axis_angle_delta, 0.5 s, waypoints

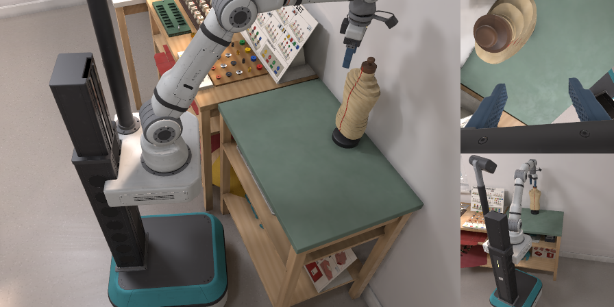R 641 126 392, 1 0 -100, -48 -88 0, 73. Base. Camera 183 -897 1156, 6 65 -76, 100 -8 1

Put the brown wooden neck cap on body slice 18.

position: -6.5 -1.4 0.0; rotation: -0.51 0.86 -0.07 0.2
base: 0.0 0.0 0.0
